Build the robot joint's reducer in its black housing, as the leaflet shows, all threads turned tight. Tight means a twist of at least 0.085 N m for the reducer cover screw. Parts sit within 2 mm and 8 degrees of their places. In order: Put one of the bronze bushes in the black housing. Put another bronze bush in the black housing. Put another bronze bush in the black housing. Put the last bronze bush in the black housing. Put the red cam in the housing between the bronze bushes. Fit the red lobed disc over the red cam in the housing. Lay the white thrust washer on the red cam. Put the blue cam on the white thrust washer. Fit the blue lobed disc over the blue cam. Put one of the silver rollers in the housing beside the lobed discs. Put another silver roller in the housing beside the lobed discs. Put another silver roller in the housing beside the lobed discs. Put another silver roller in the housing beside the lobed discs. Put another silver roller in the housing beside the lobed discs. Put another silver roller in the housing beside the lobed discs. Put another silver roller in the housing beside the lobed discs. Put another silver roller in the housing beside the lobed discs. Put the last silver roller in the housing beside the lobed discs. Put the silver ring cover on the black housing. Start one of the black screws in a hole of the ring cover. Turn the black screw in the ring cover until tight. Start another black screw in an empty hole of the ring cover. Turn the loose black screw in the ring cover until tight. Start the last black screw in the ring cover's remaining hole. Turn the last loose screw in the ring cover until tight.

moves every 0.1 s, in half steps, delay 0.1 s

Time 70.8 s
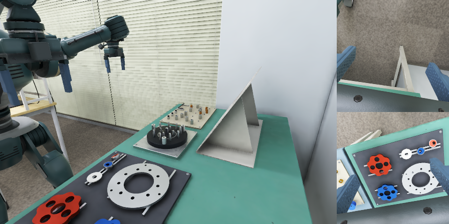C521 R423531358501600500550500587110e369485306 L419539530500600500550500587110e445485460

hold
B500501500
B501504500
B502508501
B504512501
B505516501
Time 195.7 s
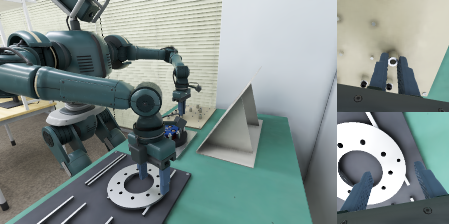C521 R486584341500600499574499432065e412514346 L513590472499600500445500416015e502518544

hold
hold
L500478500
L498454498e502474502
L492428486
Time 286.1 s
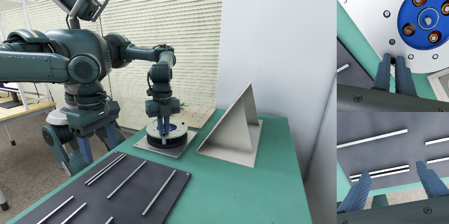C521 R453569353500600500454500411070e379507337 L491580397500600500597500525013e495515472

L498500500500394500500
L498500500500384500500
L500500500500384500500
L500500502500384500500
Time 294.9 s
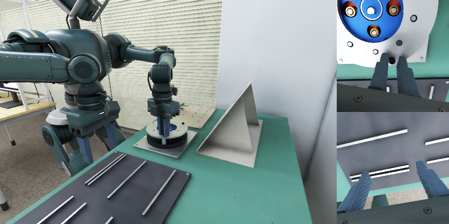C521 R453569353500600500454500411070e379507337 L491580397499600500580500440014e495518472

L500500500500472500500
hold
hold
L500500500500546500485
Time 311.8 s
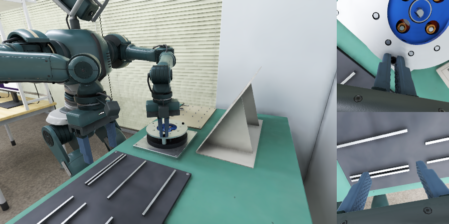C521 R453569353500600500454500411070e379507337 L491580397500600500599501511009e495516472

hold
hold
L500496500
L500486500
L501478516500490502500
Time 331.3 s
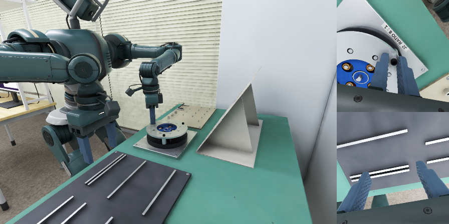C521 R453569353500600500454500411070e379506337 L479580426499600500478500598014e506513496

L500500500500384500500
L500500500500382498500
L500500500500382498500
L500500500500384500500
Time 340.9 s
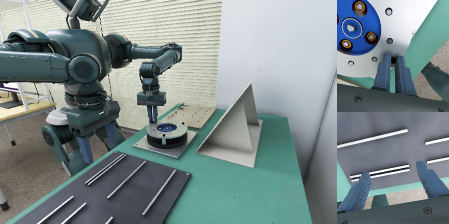C521 R453569353500600500454500411070e379507337 L479580427499600501402499521008e506514496

L497500493498616502500
L497500493498618502500
L497500495498618502500
L497500495500616502500e500488498
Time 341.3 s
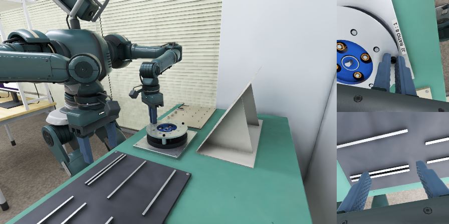C521 R453569353500600500454500411070e379507337 L480580427500600501459499591008e506513496

L497500495500616502500
L496500497500616502500
L496500497500616502500
L496500497500616502500
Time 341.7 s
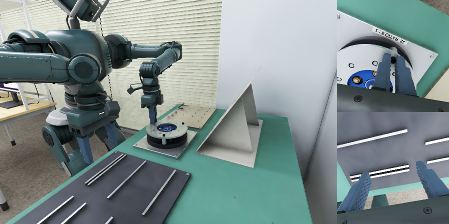C521 R453569353500600500454500411070e379507337 L480580427500600500540500592008e506512496

L496500497500618502500
L496500499500618502500
L498500500500616502500
L498500500500602502510
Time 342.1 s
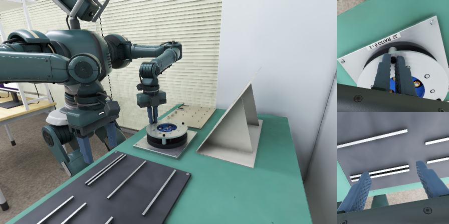C521 R453569353500600500454500411070e379507337 L479580427500600500595500532008e506511495

L498500500500524500506
L500500500500440500500e500498500
L500500500500394500500
L500500500500384500500
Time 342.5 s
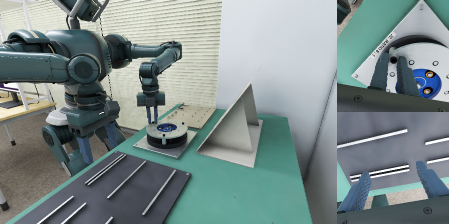C521 R453569353500600500454500411070e379507337 L479580426500600500599500512014e506511495

L500500500500382500500
L500500500500384500500
L500500500500384500500
L500500500500384500500e500500500
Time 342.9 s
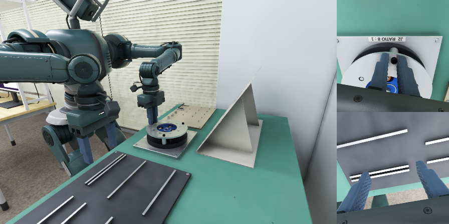C521 R453569353500600500454500411070e379507337 L479580426499600500566500575014e506512496

L500500500500384500500
L500500500500384500500
L500500500500382500500
L500500500500384500500
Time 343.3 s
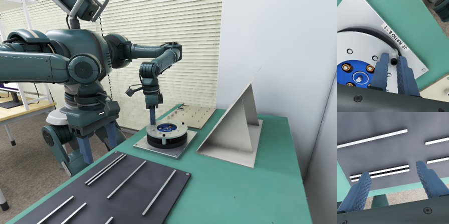C521 R453569353500600500454500411070e379507337 L479580426499600500479500598014e506513496

L500500500500384498500
L500500500500384498500
L500500500500384500500e500500500
L500500500500384500500
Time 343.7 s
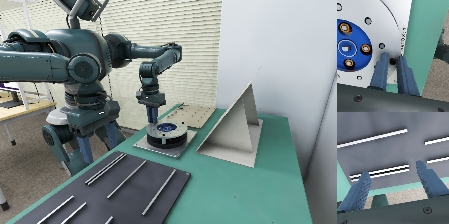C521 R453569353500600500454500411070e379507337 L479580426500600500413500550014e506514496

L500500500500384500500
L500500500500384500500
L500500500500384500500
L500500500500384500500
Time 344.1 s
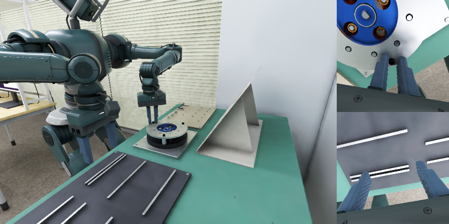C521 R453569353500600500454500411070e379507337 L479580426499600500405499469014e506515496

L500500500500384498500
L500500500500384498500
L500500500500384500500e500500500
L500502500500384500500
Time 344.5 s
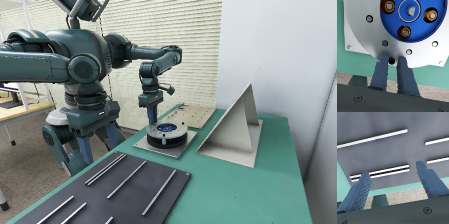C521 R453569353500600500454500411070e379507337 L479580426500600500459500409014e505517496

L500500500500384500500
L498500500500394500500
L500500500500432500500
L500500500500472500500
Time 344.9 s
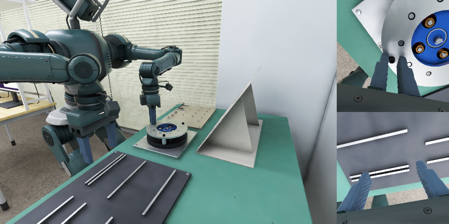C521 R453569353500600500454500411070e379507337 L479580426500600500529500404014e505518497

hold
hold
L500500500500544500485
L500500500500586500500
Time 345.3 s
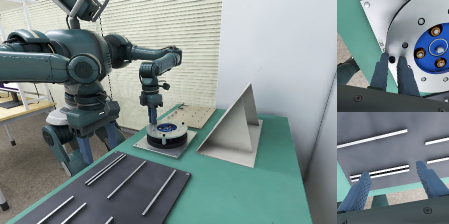C521 R453569353500600500454500411070e379507337 L479580426500600500549500413014e505518497

L502500498500606500500
L502500498500608500500
L503500496498610500500
L503500496498610500500
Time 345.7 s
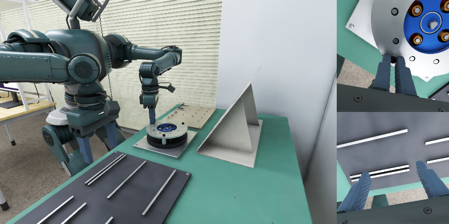C521 R453569353500600500454500411070e379507337 L479580427499600500494500400008e505517497

L503500496498608500500
L503500494498608500500
L501500494498610500500
L501500494498610502500
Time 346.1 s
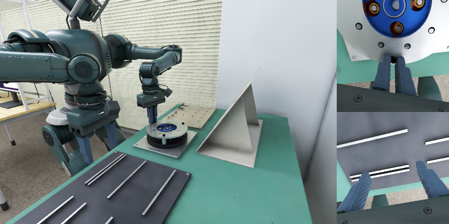C521 R453569353500600500454500411070e379507337 L479580427499600501426500433008e506516497

L501500494498608502500e500488498
L499500494498610502500
L499500494498610502500
L499500494498610502500
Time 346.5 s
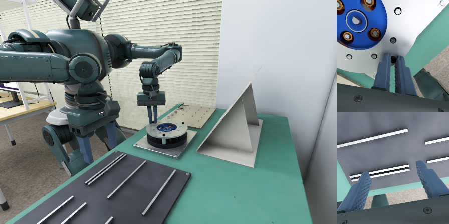C521 R453569353500600500454500411070e379507337 L479580427500600501401499514008e506514496

L497500493498610502500
L497500493498610502500
L497500493498610502500
L497500495498608502500
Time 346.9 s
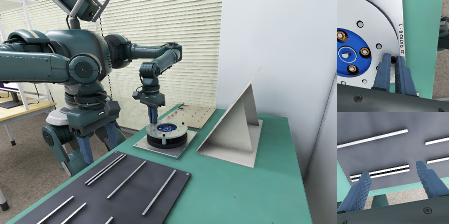C521 R453569353500600500454500411070e379507337 L480581427500600501439499580008e506513496

L495500495500608502500
L497500495500610502500
L498500498500610502500
L498500498498610502500e499490496
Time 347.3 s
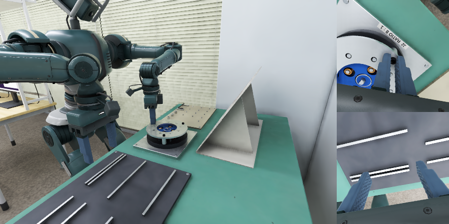C521 R453569353500600500454500411070e379507337 L479581427500600501512499599008e506513496

L499500496498610500500
L499500496500606500500
R500500500 L500500500500496500500
hold
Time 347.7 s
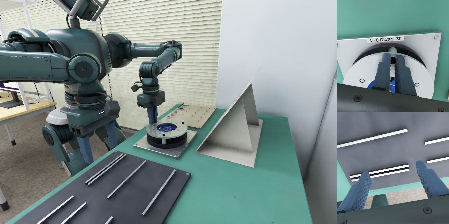C521 R453569353500600500454500411070e379506337 L479581427500600500577500564009e506511495

hold
hold
hold
L500500500500536500500
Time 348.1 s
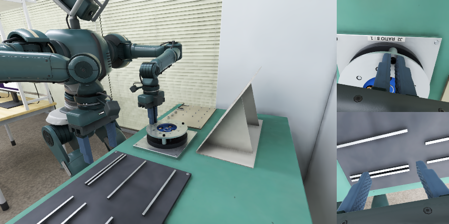C521 R453569353500600500454500411070e379506337 L479581427500600500563500578008e506512496

L500500500500572500500
L500500500500590500500
L500500500500592500500
L500500500502592500500
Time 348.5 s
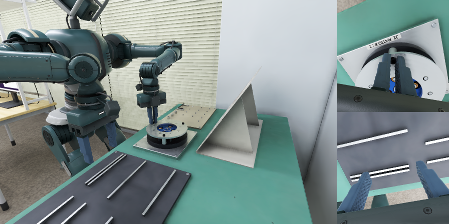C521 R453569353500600500454500411070e379506337 L479581427500600500592500540009e506511496

L500500500502588500500
L500500500500568500500
L500500500500546500500
L500500500500524500500
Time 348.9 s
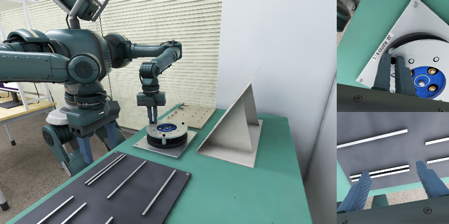C521 R453569353500600500454500411070e379506337 L479581427500600500599500490008e506511495

hold
hold
L500500500500500500510
hold
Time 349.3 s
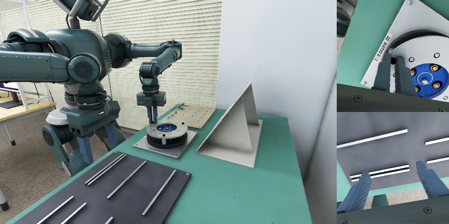C521 R453569353500600500454500411070e379506337 L479581427500600500598500479009e506511495

hold
hold
L500498500
L500492500
L500484500
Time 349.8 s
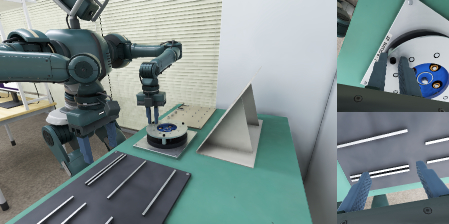C521 R453569353500600500454500411070e379506337 L479580427500600501598500479018e506511495

hold
L500496500
hold
L500500500
L500496500
L502476502
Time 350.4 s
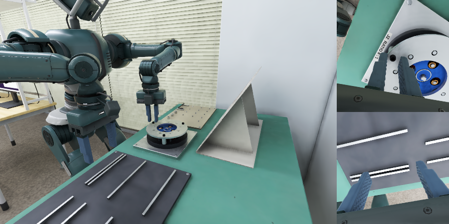C521 R453569353500600500454500411070e379506337 L479578427500600500598500479018e506510496

L505454507500496500509
L518440527500474500500
L530440550500448500523e510462561
L535460557500420500500e509472566
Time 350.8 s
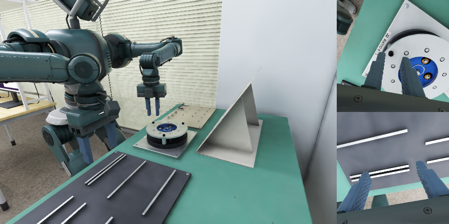C521 R453569353500600500454500411070e379506337 L480572428500600500598500482024e506506499

L530482550500400500523e506484560
L525498541500392502500e503494551
L526498539500390502518e502496549
L530498548500392500500e499494553
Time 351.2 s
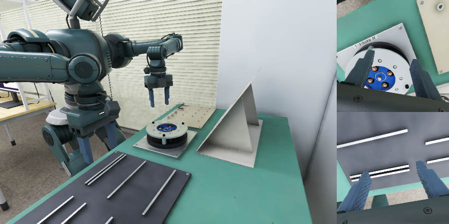C521 R453569353500600500454500411070e379506337 L487565440499600500586501550059e508501512

L536498559500392500500
L536498559500392500500
L535496557502390500500
L533496554502390500500
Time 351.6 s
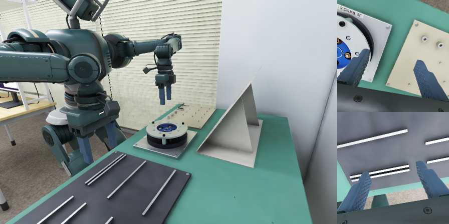C521 R453569353500600500454500411070e379506337 L494565451499600499526501597070e507501525

L533496554502392500500e487494561
L530496550500402500500e486496554
L525498541500416500500e487494542
L519500530500436500500e491500531
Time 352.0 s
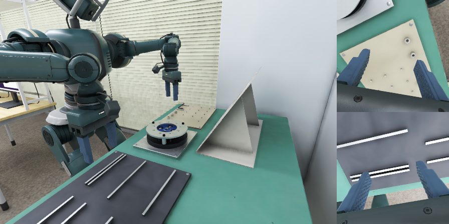C521 R453569353500600500454500411070e379506337 L500564461499600499459500591070e505500537

L513498518502458500500e495500519
L507498509502480500500
L502500502
L500500500
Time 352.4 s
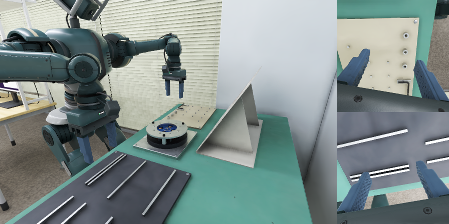C521 R453569353500600500454500411070e379506337 L504563466499600499426500567070e503500541

hold
hold
hold
hold
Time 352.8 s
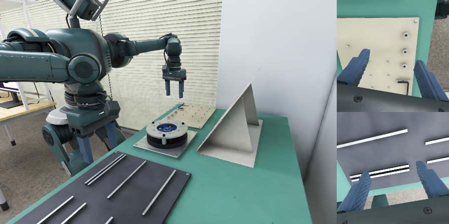C521 R453569353500600500454500411070e379506337 L504563466499600500425500567070e503500541

hold
hold
hold
hold
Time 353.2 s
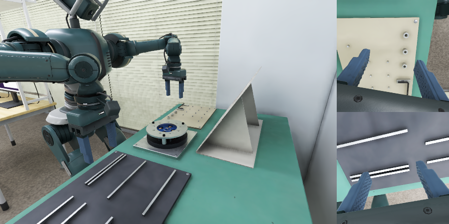C521 R453569353500600500454500411070e379506337 L504563466499600500425500567070e503500541

done
